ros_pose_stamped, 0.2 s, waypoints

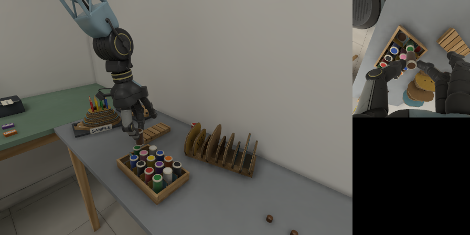R 657 74 145, 12 -12 -99, 87 48 4, 25, tips 0 -25 175, 30 97 175, 0 23 177, -30 104 172. Base. Camera 291 -358 477, 72 53 -45, 60 -80 2
pose: {position: {x: 0.6574, y: 0.0738, z: 0.1451}, orientation: {x: 0.508, y: 0.857, z: -0.023, w: 0.081}}
gripper: {position: 0.0246}
thumb: {thumb_x: 0.0000, thumb_y: -0.0246, thumb_z: 0.1754}
index: {index_x: 0.0303, index_y: 0.0968, index_z: 0.1752}
middle: {middle_x: 0.0000, middle_y: 0.0232, middle_z: 0.1775}
ring: {ring_x: -0.0303, ring_y: 0.1039, ring_z: 0.1724}
base: {forward: 0.0000, left: 0.0000, turn_left: 0.000}

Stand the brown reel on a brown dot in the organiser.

pose: {position: {x: 0.6223, y: 0.0846, z: 0.1426}, orientation: {x: 0.466, y: 0.881, z: -0.021, w: 0.077}}
gripper: {position: 0.0099}
thumb: {thumb_x: 0.0000, thumb_y: -0.0174, thumb_z: 0.1732}
index: {index_x: 0.0303, index_y: 0.0955, index_z: 0.1762}
middle: {middle_x: 0.0000, middle_y: 0.0124, middle_z: 0.1742}
ring: {ring_x: -0.0303, ring_y: 0.1007, ring_z: 0.1740}
base: {forward: 0.0001, left: 0.0000, turn_left: 0.000}
